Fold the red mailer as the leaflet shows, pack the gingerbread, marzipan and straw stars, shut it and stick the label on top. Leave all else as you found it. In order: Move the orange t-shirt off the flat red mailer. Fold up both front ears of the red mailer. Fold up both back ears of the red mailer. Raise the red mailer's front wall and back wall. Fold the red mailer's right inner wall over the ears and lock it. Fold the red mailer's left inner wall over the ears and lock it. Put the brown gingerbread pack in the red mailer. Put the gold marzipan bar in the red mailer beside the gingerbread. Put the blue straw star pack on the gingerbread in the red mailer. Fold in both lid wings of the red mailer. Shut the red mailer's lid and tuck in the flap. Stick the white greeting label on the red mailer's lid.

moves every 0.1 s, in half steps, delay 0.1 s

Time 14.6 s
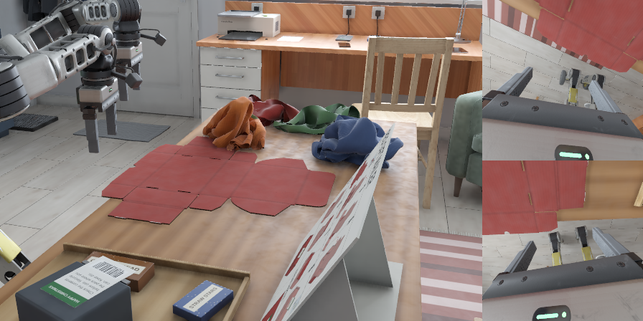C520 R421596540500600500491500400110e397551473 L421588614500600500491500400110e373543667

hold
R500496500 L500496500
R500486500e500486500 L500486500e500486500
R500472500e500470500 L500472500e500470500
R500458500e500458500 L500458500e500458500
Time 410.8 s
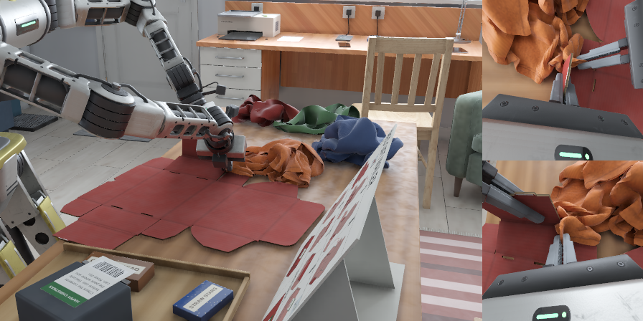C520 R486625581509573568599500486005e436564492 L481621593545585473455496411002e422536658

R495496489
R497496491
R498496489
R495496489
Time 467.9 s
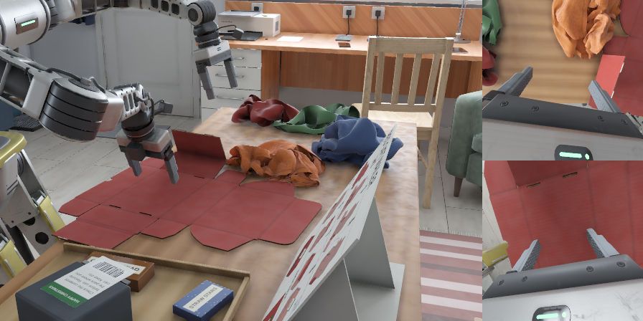C520 R447620551516593534590500457090e431556462 L484589625528596492453506412110e409526668

L555518450493486493500
L556518451493488493500
L557516449493488493500e548506455
L556518448493486493500e545502453
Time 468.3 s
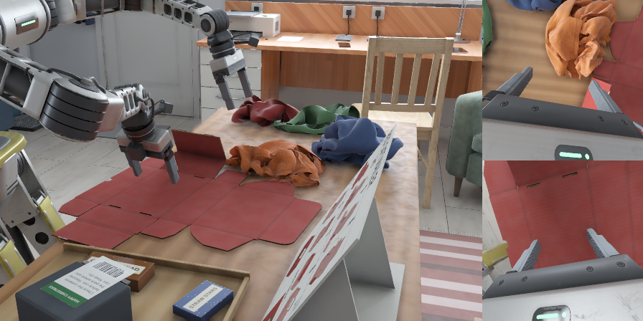C520 R447620551516593534590500457090e431556462 L496593614533594490462504408110e420527660

L553522451493486493500
L553530456494488494500
L549540462496492495500
L544552469
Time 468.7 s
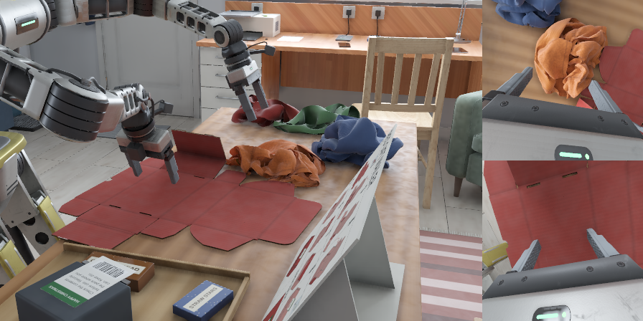C520 R447620551516593534590500457090e431556462 L508598604538592489472500404110e430530649

L536562478
L529568485
L525566490
L523562491
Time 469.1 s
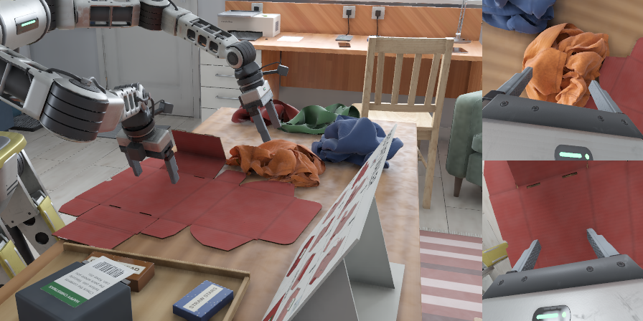C520 R447620551516593534590500457090e431556462 L516611599539592489473500404110e436538639

L517550492
L513538494
L508520498
hold
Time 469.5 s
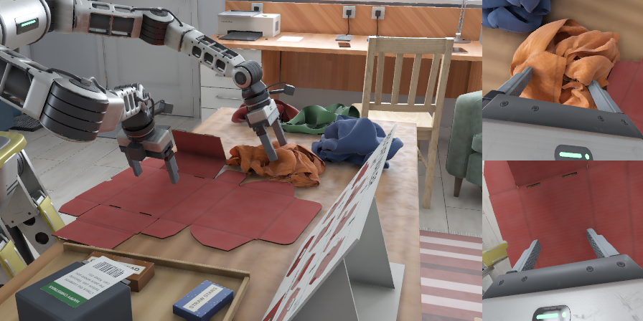C520 R447620551516593534590500457090e431556462 L520622597539591489473500404110e438546632

hold
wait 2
L500502500
L503506499
L503510499
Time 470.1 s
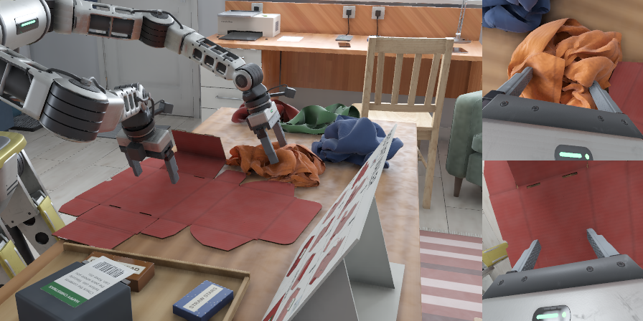C520 R447620551516593534590500457090e431556462 L521623597539591489473500404110e438547631

L501510498e503500492
L503510499
L503510499
L501514498
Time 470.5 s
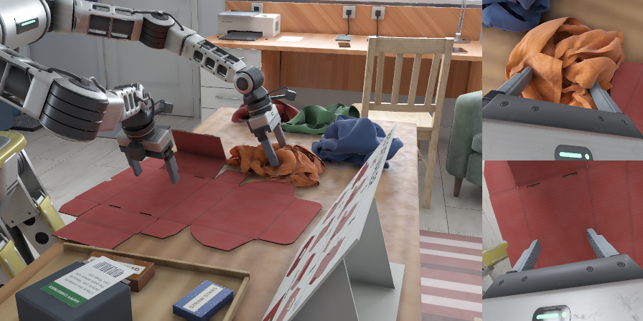C520 R447620551516593534590500457090e431555462 L521625597539591489473500404110e439547629

L503512499
L503510499
L503508499
hold
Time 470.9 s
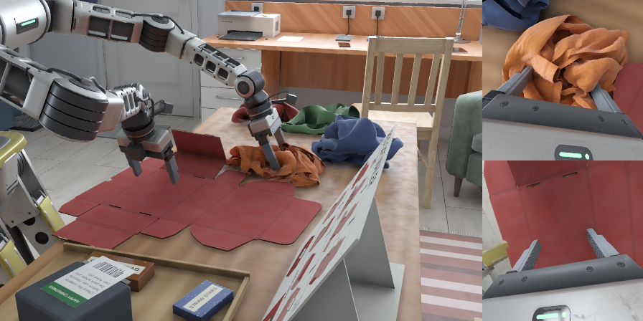C520 R447620551516593534590500457090e431556462 L522627597539591489473500404110e439549628

hold
hold
L500502500500500500470
hold
